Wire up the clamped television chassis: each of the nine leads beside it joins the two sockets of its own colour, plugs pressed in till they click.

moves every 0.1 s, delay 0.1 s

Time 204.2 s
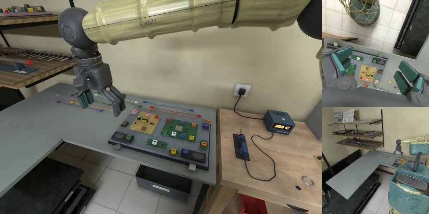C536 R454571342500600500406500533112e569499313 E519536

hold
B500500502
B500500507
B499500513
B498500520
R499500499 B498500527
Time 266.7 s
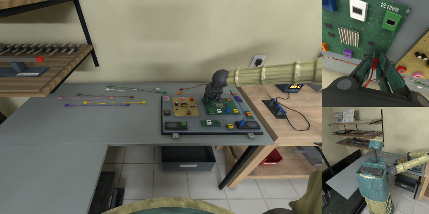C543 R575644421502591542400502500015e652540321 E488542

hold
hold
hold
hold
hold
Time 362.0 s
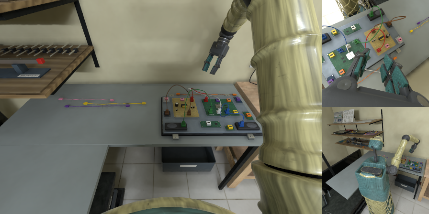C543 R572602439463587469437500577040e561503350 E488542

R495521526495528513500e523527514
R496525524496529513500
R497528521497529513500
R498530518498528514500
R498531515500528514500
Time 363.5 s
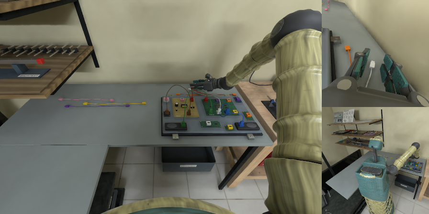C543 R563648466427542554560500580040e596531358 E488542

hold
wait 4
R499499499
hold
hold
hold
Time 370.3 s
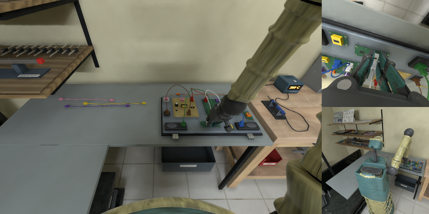C543 R567641371498591542400498500015e575472316 E488542

hold
hold
hold
hold
R499502499
R499504499
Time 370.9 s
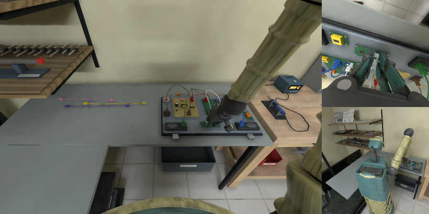C543 R567641371498591542400498500015e575472316 E488542

R500505500
R500505500
R500506500
R500506500
R499506500
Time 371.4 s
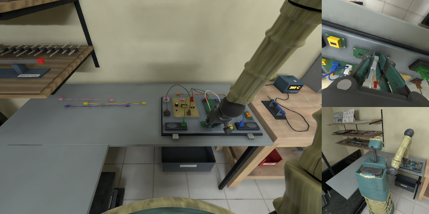C543 R567644371498591542400498500015e576474319 E488542

R499507500
R499509500
R499511500
R499513500
R499512500
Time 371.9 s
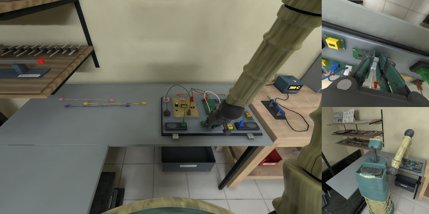C543 R567645371499590544400498501015e576475321 E488542

R500500501499500500500
R499500501497500500500
R499500500
hold
hold
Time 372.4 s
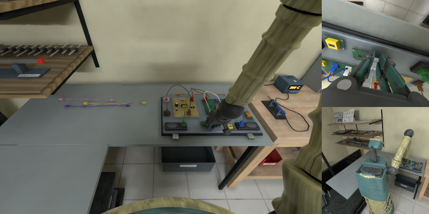C543 R568645371499590543400498501015e575475321 E488542

hold
R499500500499499500500
hold
hold
R499501500500500500510
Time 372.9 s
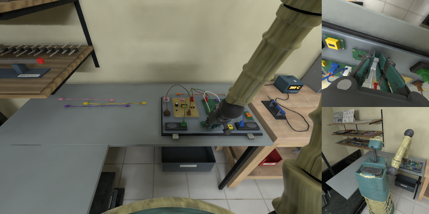C543 R567645371499591542400498500015e575475321 E488542

R499500500500500500508
hold
hold
R500498498499500500500
R500487493493500500500
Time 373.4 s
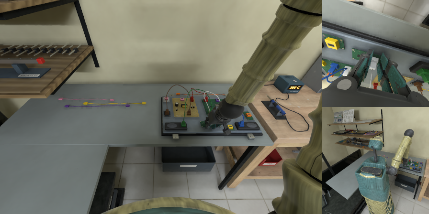C543 R567645371499591542400498501023e575475321 E488542

R500475488487500500500
R499468484481500500500
R499467483475499500500
R499464482472499500500
R498460482474500500500
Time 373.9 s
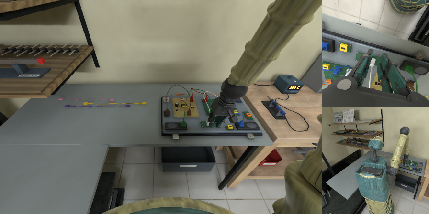C543 R567631364498599511400498500023e565465308 E488542

R494450486484500499500
R488441492494500499517
R480440501501500500500
R471445510506500500500
R459461519509500500500
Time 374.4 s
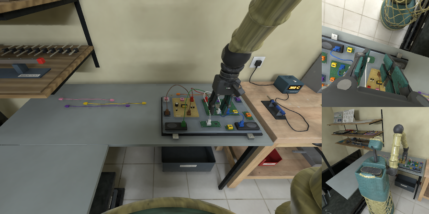C543 R561602360498600494400498500040e552455287 E488542

R449476525510501500500
R443490527511500500500
R441500528512500501500
R440505528513500501500
R440506528514498501500
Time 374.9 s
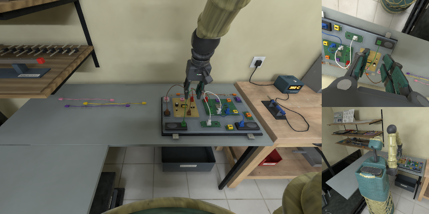C543 R533594374499599515400499501040e535454278 E488542

R440506529514493501500
R441506529514488502500
R442507530514484503500
R442506531514481504500
R442506532513479504500
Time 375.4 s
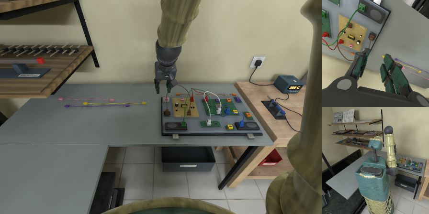C543 R501598390492592538402499481040e522458284 E488542

R442506533512477505500
R443506533510476505500
R444506533508475505500
R444508534504475504500
R445511534502475502500
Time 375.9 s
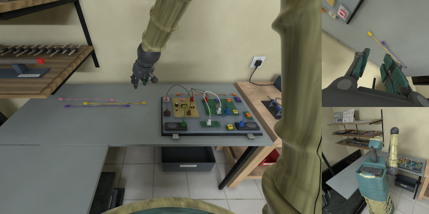C543 R470602408467584544419500441040e532466307 E488542

R447518533501476501500
R449525532501476501500
R454533530501477501500
R458539529500478502500
R460542527500479502500e502570553
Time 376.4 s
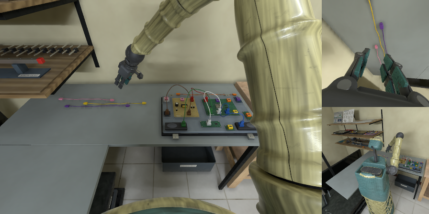C543 R443615425451584526453500412040e540491340 E488542

R462545525501480501500e494570545
R463545522501482501500
R466542519501485501500
R472537513501489501500
R478530508501492501500
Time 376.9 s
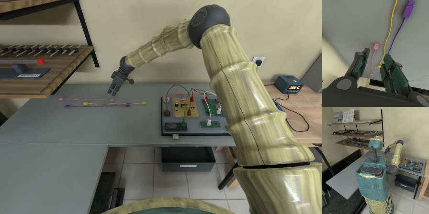C543 R423639436445583508485499401040e535528363 E488542

R482523503501495501500
R487519502
R493510501
R498503500
hold
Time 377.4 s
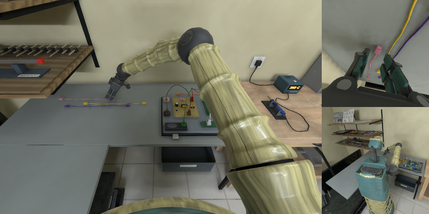C543 R417649438444583505491500400040e529543367 E488542

hold
hold
hold
hold
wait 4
R499502499499501500500
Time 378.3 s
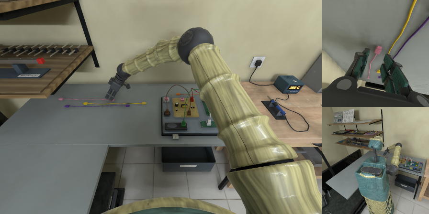C543 R417649438444583505490500400040e529543367 E488542

R498504499499502500490
R497505500
R496505500500500500486
R497505500
R497505500
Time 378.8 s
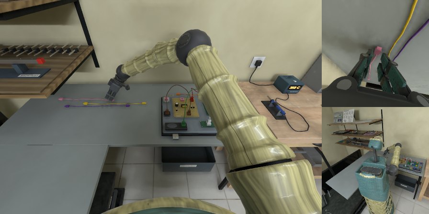C543 R415651438444583505489499401024e527545367 E488542

R497504500
R497504500
R497504500
R497505500
R496504500
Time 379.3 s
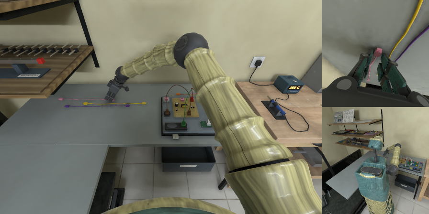C543 R414654439444583505489499401024e526547367 E488542

R500500499
hold
R501500500
hold
hold
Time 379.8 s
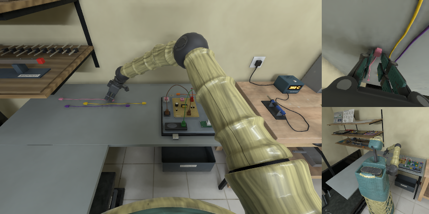C543 R414654438444583506489499401024e525547367 E488542

hold
hold
R500500500500500500476
hold
hold
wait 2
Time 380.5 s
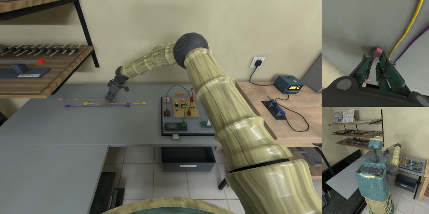C543 R414654438444583505489499401015e526547367 E488542

hold
R505484501
R512468502
R527457505500499500500
R539457506500498500500
R546455509500498500500
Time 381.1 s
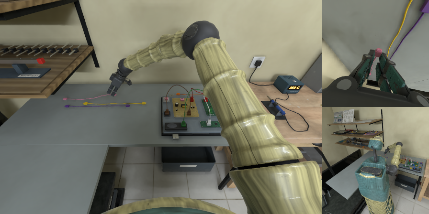C543 R422640440444583506489500401015e532539366 E488542

R549455509499498500500
R549454508499497499500
R549454509500497499500
R549454510500497500500
R549455509499497500500
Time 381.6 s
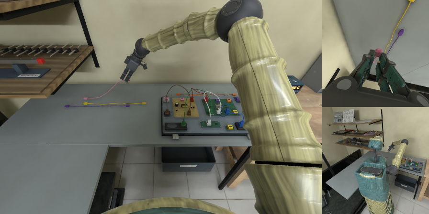C543 R448615445444583504493500400015e555523362 E488542

R551458509499497499500
R554461510500497499500
R557467511500497500500
R560473512500497500500
R563484513500497500500
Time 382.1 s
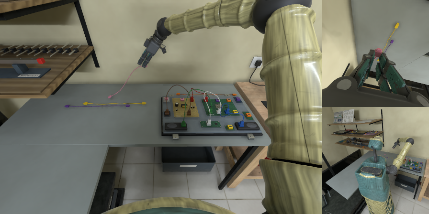C543 R478594450444583500499500400015e576516356 E488542

R565494513500497499500
R564506512499497499500
R563515512499497500500
R559526512500497500500
R556534512
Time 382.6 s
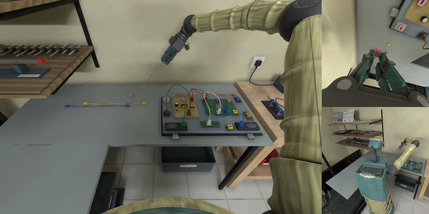C543 R512596457444582497504499400015e595521353 E488542

R552540510500498499500
R550543509500497500500
R548544509500497500500e519533504
R548544510500498500500e517534504
R547544510501498499500
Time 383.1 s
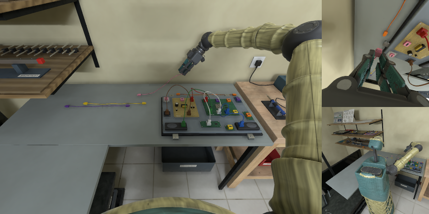C543 R541618462444582494509499400015e607536355 E488542

R547545509501498499500
R545543508
R543541508500499500500
R535536506500498500500
R525531505
